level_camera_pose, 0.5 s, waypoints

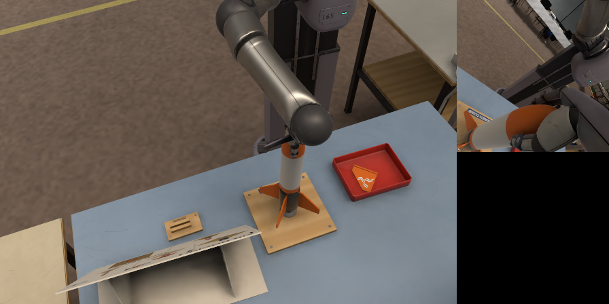R 83 701 535, 0 100 0, -4 0 100, 41, tips 13 13 105, 18 65 106, 4 67 106, -10 60 102. Base. Camera 1780, -7 80 60, 100 8 0
R521675384500600500496500600041t500500500i500500500m500500500r500500500 B500500500

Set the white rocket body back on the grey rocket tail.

R521677383500600500497500600026t501533490i499480495m501487497r501497499
